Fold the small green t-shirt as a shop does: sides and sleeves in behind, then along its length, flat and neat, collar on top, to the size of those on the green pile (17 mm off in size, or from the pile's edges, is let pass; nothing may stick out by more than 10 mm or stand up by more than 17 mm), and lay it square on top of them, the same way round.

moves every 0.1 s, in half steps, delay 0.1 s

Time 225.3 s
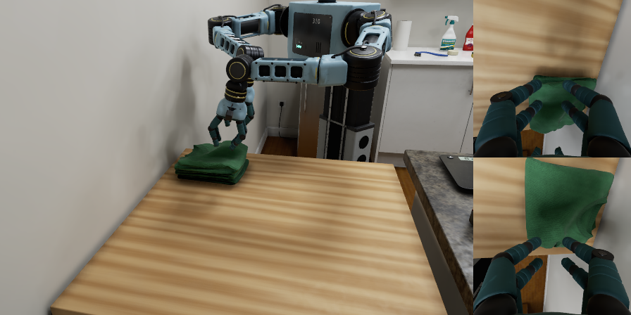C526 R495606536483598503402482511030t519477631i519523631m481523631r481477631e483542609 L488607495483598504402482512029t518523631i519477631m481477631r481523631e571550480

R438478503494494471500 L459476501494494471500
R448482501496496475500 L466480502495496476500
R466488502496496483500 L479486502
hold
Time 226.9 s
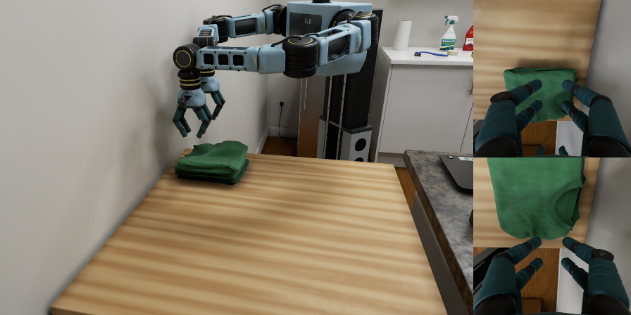C526 R472603548501600499402501521030t519477631i519523631m481523631r481477631e480543625 L463603509500600500403500522029t518523631i519477631m481477631r481523631e539546492

hold
hold
R499500502
hold
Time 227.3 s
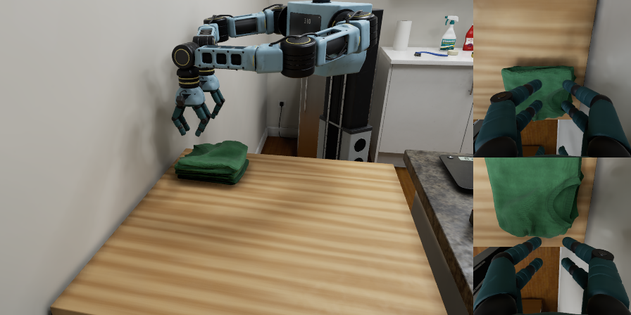C526 R473602548500600499402500521030t519477631i519523631m481523631r481477631e480543625 L465602508499600500403499522029t518523631i519477631m481477631r481523631e539546492

hold
hold
hold
hold
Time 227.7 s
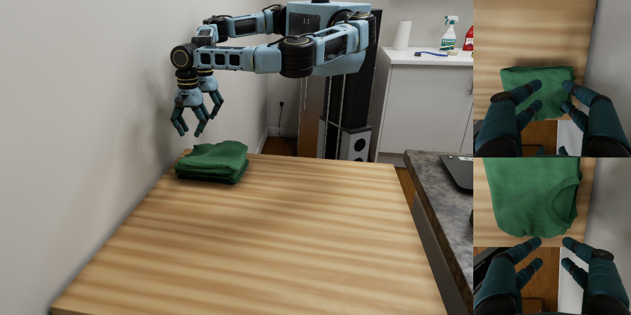C526 R472603548501600499402501521030t519477631i519523631m481523631r481477631e480543625 L464603508500600500403500522029t518523631i519477631m481477631r481523631e539546492

hold
hold
hold
hold
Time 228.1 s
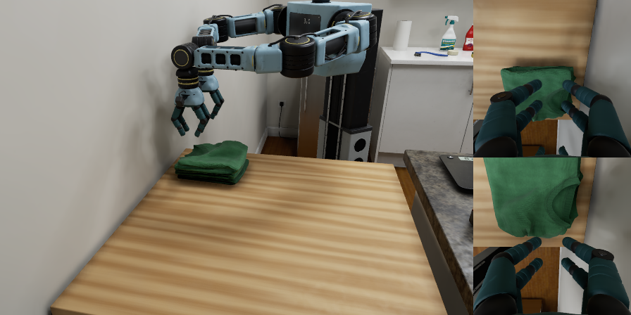C526 R473603548500600500402501521030t519477631i519523631m481523631r481477631e480543625 L464603508500600500403500522029t518523631i519477631m481477631r481523631e539546492

R503504502 L503502502
R503516502e501520498 L503516502e497518505
R502536501e501536498 L503536502e497534505
R501550503e502550497 L502550501e497550505
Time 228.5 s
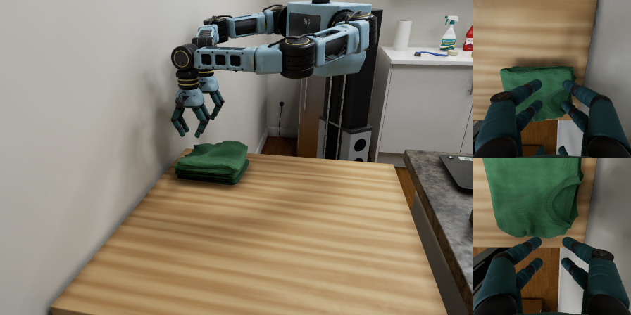C526 R473605548500600499402501521030t519477631i519523631m481523631r481477631e480545625 L464605508500600500403500522029t518523631i519477631m481477631r481523631e539548492

R501554503e502552497 L502554501e495552504
R502544501e499550497 L502544501e498550503
R502528501 L503528502e496532502
Le495520504
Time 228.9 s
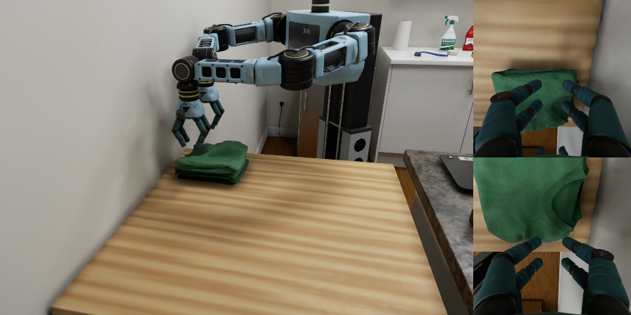C526 R473613548501600500402501521030t519477631i519523631m481523631r481477631e480551625 L464612508500600500403500522029t518523631i519477631m481477631r481523631e539555492

hold
hold
hold
hold
R498504503t500503499i500496499m500496499r500503499 L496504502t500498499i500504499m500505499r500496499
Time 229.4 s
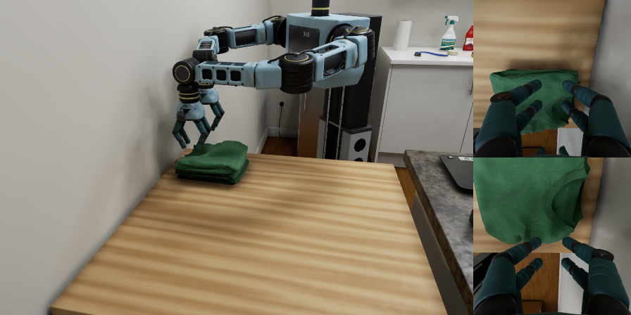C526 R473613548500600499402501521030t519477631i519523631m481523631r481477631e480553625 L464613508500600500403500522029t518523631i519477631m481477631r481523631e539557492

R495510504t500509497i500487496m500487496r500512496 L491510503t500492498i500513496m500513496r500487496
R491518506t500504499i500494499m500495499r500505499 L485516504t500497500i500505499m500506499r500495499
R488524507t500509497i500486495m500486495r500514496 L482520505t500491498i500513496m500514496r500487496
R488528507t500497502i500505502m500505502r500496502 L482524505t500502501i500495502m500495502r500505502
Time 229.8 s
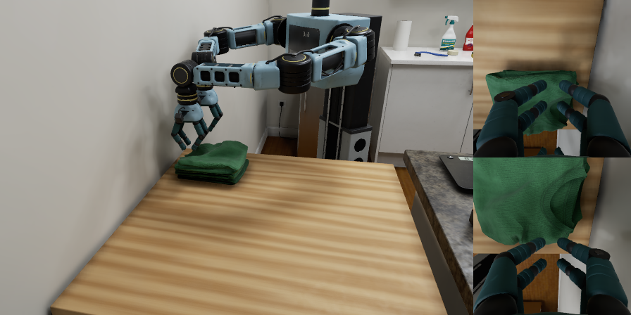C526 R471616549501600500402501521015t519483629i519514629m481514629r481485629e480554625 L462615508500600500402500522016t518517630i519485629m481486629r481515629e537558494

R487532505 L481528506r500505502
R489534505 L484532506
R492536504 L488534504i500496501
R495536504 L492534504
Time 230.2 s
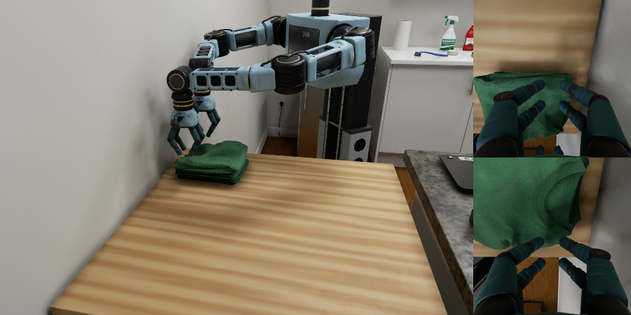C526 R469621549501600500402501521023t519480631i519519631m481519631r481481631e480557625 L458620509500600500403500522023t518519631i519481631m481481631r481519631e535559499

R496534502 L496534502
R498534503501502503500 L498532503
R501532503 L499532502
R501530503 L499528502
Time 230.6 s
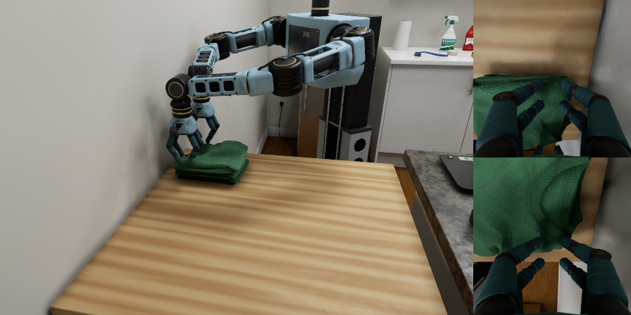C526 R468627550500600500402500522024t519480631i519520631m481520631r481480631e481559624 L457626509500600500402500522023t518520631i519480631m481480631r481520631e534561501

R500524500500500500500 L501524503
R501516503
L503508502
hold
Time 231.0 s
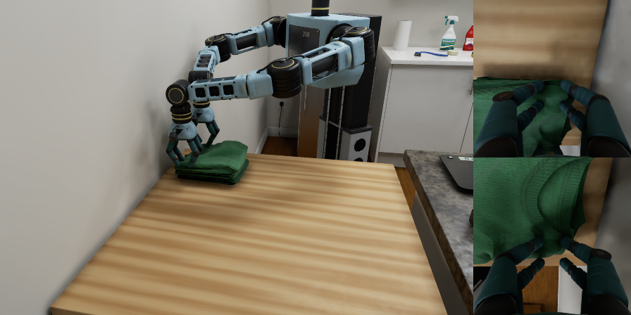C526 R468630550500600500402500522024t519480631i519520631m481520631r481480631e481561624 L457629509500600500403500522023t518520631i519480631m481480631r481520631e533563503

hold
R502498501t500501500i500499500 Li500501500m500502500r500499500
Rt500506498i500492498m500493498r500507498 Lt500495498i500508497m500509497r500491497
Rt500510497i500485495m500485495r500514496 Lt500490496i500516494m500517493r500484494
Rt500513495i500481492m500481492r500518493 Lt500487495i500520492m500520491r500480492
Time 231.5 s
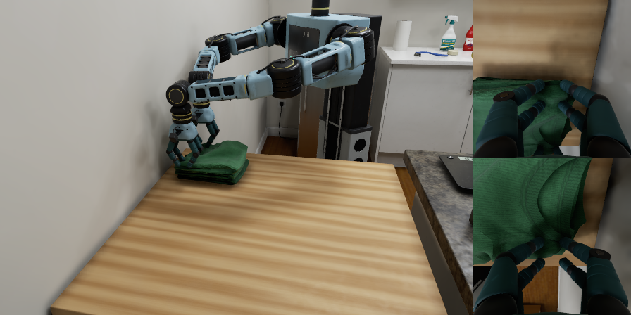C526 R468630550500600500402500522014t519485630i519514630m481515630r481485629e481561624 L457630509500600500403500522013t518515629i519486629m481487629r481513629e533563503

Rt500512496i500483493m500482493r500517493 Lt500488496i500518492m500518492r500483492
Rm500489496r500511496 Lt500491497i500514494m500514494r500486494
Ri500494498m500493498r500508498 Lt500492497i500511495m500514494r500486493
Lr500486494
Rt500506498i500492497m500491496r500510496 Lt500491496i500512494m500515492r500484492
Rt500509497i500487494m500486493r500514493 Lt500489496i500514493m500517491r500482491
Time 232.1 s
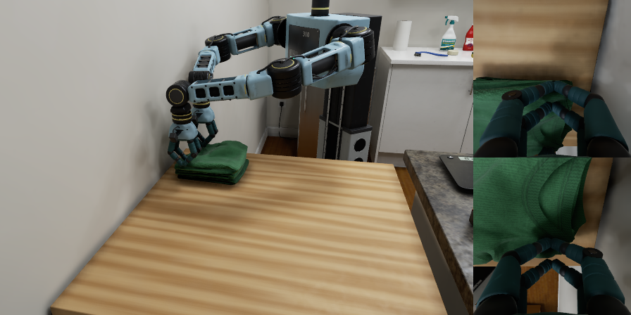C526 R468630550500600500402500522000t519493628i519504627m481505627r481494628e481561624 L457630509500600500403500522000t519507627i519497626m481495627r481505627e533563503

Rt500511495i500485492m500484491r500516491 Li500515492m500518490r500482490
Rt500512494i500483491m500482490r500518490
Rt500513494i500483490m500481490r500519489 Lt500488495i500516491m500519490r500481489
hold
Ri500483490 Li500517491m500519489
Ri500482490m500481489 Lt500488494m500520489r500480489
Rr500520489 Li500518490
Lt500487494
Rt500513493 Lm500520488r500479488
Rt500514493
R502498501 L504496501i500518489
R502492501r500520488 L504490501r500478487
R503482499i500481489 L504482501
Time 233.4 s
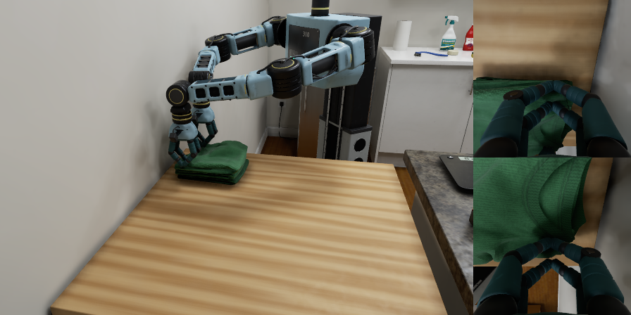C526 R468630550500600500402500522000t519493629i519504627m481504628r481494628e481561624 L457629509500600500403500522000t518507629i519497627m481495628r481506628e533563502

R504472498 L506472499
R505464496 L506466499
R505460496 L508462498i500519489
R506460495t500499503i500503504m500502504r500499503 L511460498t500504503i500493504m500495503r500504503
